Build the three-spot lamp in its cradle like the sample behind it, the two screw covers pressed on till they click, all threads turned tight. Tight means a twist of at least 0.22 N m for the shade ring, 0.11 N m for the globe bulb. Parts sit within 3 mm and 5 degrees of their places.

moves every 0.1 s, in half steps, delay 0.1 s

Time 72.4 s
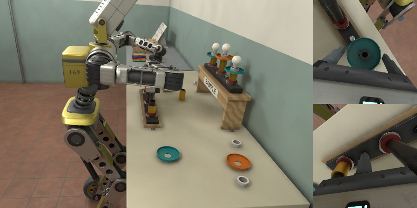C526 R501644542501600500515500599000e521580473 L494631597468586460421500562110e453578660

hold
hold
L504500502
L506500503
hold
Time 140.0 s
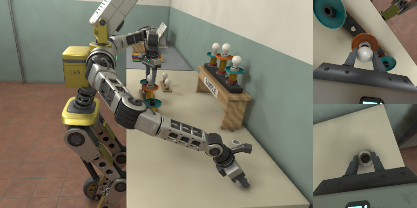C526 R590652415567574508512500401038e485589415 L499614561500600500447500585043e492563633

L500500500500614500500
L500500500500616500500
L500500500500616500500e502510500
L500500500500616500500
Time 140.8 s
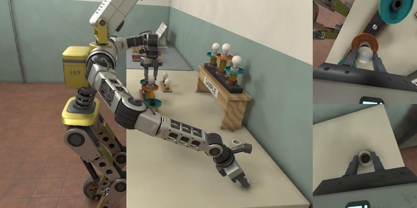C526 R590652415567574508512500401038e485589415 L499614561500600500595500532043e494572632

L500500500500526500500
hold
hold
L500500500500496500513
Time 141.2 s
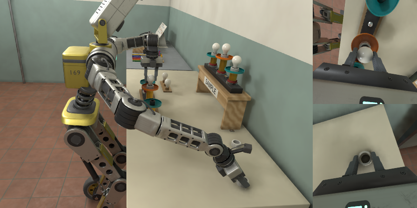C526 R590652415567574508512500401038e485589415 L499614561500600500598500521043e494572632

L500500500500486500500e498488500
L500500500500448500500
L500500500500410500500
L500500500500392500500
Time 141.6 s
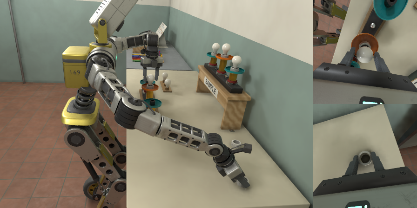C526 R590652415567574508512500401038e485589415 L499614561500600500584500555056e494570632

L500500500500388500500
L500500500500386500500e496482504
L500500500500386500500
L500500500500386500500
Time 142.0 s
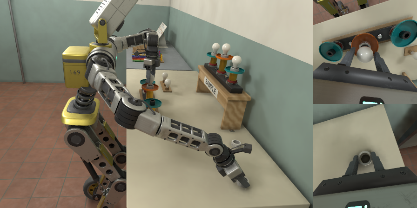C526 R590652415567574508512500401038e485589415 L499614561500600500526500597056e493567632

L500498500500386500500e496484504
L500500500498386500500
L500500500498386500500e492478503
L500500500500386500500
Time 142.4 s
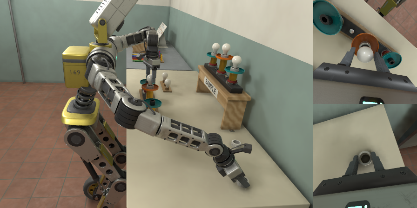C526 R590652415567574508512500401038e485589415 L499614561500600500445500583056e492564633

L500498500500396500481
L500500500500438500500
L500500500500488500500
L500502500500544500500
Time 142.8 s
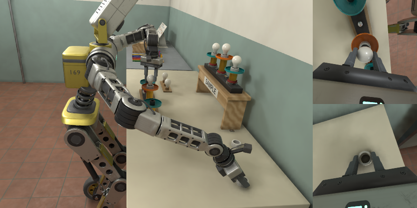C526 R590652415567574508512500401038e485589415 L499614561500600500408500539043e491561633

L500502500500588500500
L500502500500608500500e504514498
L500502500500612500500
L500502500500610500500
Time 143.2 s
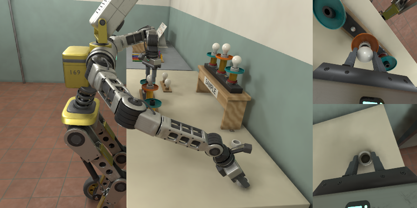C526 R590652415567574508512500401038e485589415 L499614561500600500449500586043e492563633

L500502500500610500500
L500502500500610500500e504516496
L500502500500610500500
L500502500500612500500
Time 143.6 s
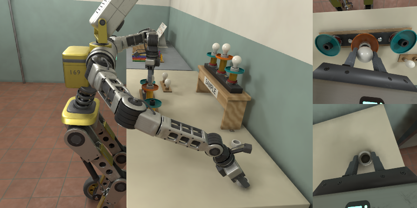C526 R590652415567574508512500401038e485589415 L499614561500600500526500596044e493567633

L500502500502606500500e504510498
L500500500500568500500
L500500500500528500500
hold
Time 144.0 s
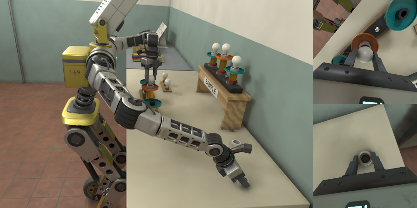C526 R590652415567574508512500401038e485589415 L499614561500600500575500566044e493569632

hold
L500500500500502500515
hold
hold
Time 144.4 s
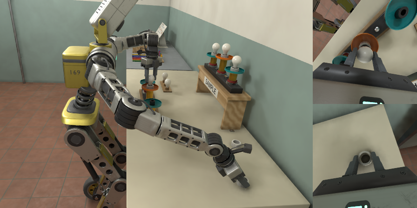C526 R590652415567574508512500401038e485589415 L499614561500600500576500565057e493569632

hold
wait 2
R495476508500498500500 L500488500500480500500
R490450521500494500500 L500476500500458500500
R475438556500484500500 L500464500500438498500
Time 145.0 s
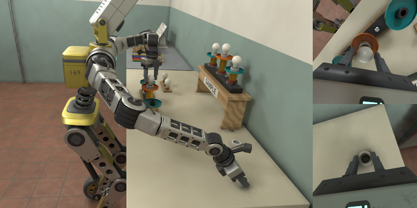C526 R589649416567574509513500401038e483587413 L499613561500600500570500572058e493568632

R458444591500472500500 L500458502500430500500
R448452612500464500500 L501442506500444500500
R445458620500462502500 L506432519500462500500
R443462623502462502500 L518444546500458500500e465470531
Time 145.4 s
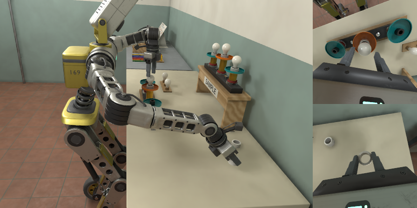C526 R582638432564574520530499404038e477583410 L499604561500600500536500593058e492562632

R441462623502460500500 L528468573500444500500
R441464623500460500500 L536498596500428500500
R441464623500460500500 L542522610500418500500
R441462623502460500500e512492503 L544538616500414500500
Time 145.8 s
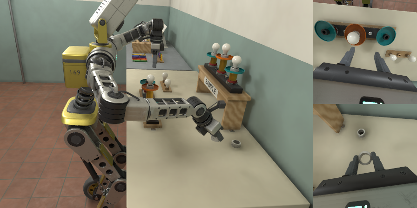C526 R568629461555574538558499419038e473581408 L506597579500600500488500599058e479562646

R441462623502460500500e521490508 L544544614500414500500
R439464621500462502500 L544548612500416500500
R439464619500462502500 L544550612502416500500
R441462619502462500500 L542550612502416500500
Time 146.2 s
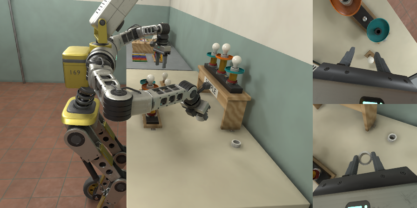C526 R556622484543574551577500436038e477580410 L514605600500600499437501578058e468567654

R441462619502460500500 L542552608500418498500e464518517
R439464617500460500500 L541560600500424498500e471516513
R439464617500462500500 L536566588502434500500
R439464617502462500500e571486555 L523564558502456500500
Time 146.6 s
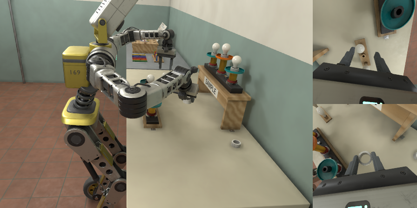C526 R541613513524574562593500464038e492579419 L523619626500600499402500521058e459573658

R439462617502462500500 L511552529500478498500
R437462615500462500500 L505528510500492498500
R437462615500462500500
R439462615502462500500
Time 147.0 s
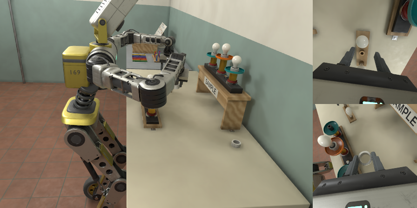C526 R528605538506575566600500492038e508575435 L526627632500600500400500505058e458575659

R439464615502462500500e557478604 L500500498
R440466613500462500500
R440472611500464500500
R440496609502464500500
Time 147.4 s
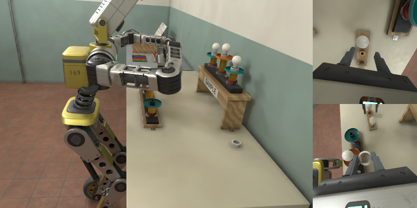C526 R516598559489575566599500517038e517572453 L526628632500600500400500506058e459576659

R442522605502466500500
R445546601500466500500
R447560600500466500500
R452576590502470500500
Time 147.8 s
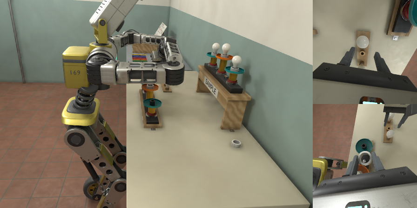C526 R504602582472575560591500542038e521574478 L526627632500600500400500506058e459576659

R459584575502476500500
R474576548500484500500
R488558525500492498500
R497532508
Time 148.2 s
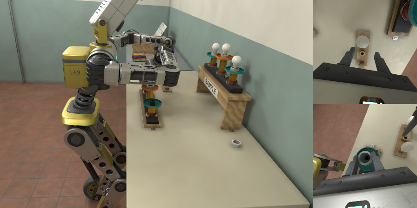C526 R495618598461574554581501558038e518584497 L526627632500600500400500506058e459576659

hold
hold
hold
R500504500
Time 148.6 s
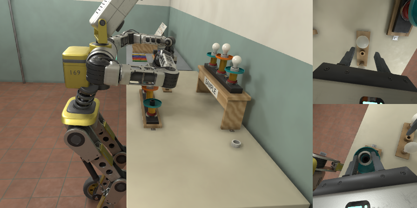C526 R494622599461574554581500559038e518586498 L526627632500600500400500506058e459576659

R498508500500498502500
R498510500
R500508500500500500500
R500510500
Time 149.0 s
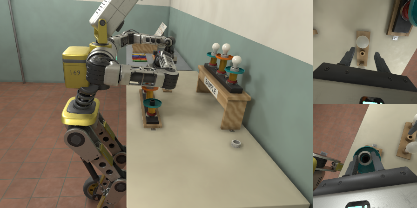C526 R494623599460574554580500560038e518587498 L526627632500600500400500506058e459576659

R500512500
hold
hold
hold
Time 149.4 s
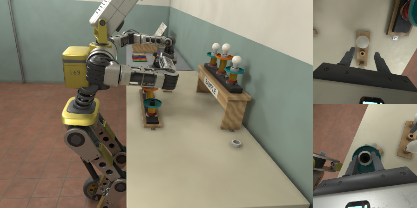C526 R494625599460574554580500560038e518588498 L526627632500600500400500506058e459576659

R500512500
R500522500500500500515
R500518500
hold
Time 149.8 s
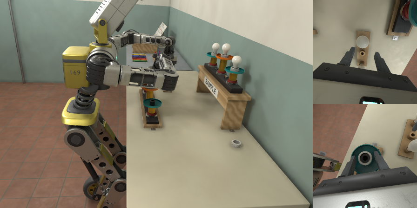C526 R494628600460574554580500560053e518589498 L526627632500600500400500506058e459576659

hold
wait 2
R502470500
R507440495500502500500 L498498498500498500500
R522422476500512500500 L485490485500484500500
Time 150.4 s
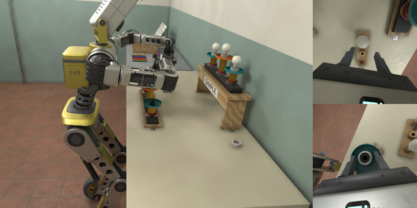C526 R494626599460574554580500559053e518588498 L526628632500600500400500506058e459576659

R543420452498522500500 L469480465500466500497
R565436428496532498500 L449478441500442500500
R580460413496538498500e509454396 L432480426500424500497
R589478404496542500500e502468392 L423484417500412502500e481488506
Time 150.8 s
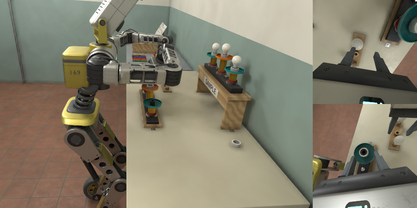C526 R503610590469575558588500547053e521579486 L519624625501600500402500481055e456575659

R591490400494542499500 L421486415500410502500
R592496398494544499500 L423490417500412502500
R592498398494544499500 L429496423500418500500
R591494400494544499500 L445506441500438500500
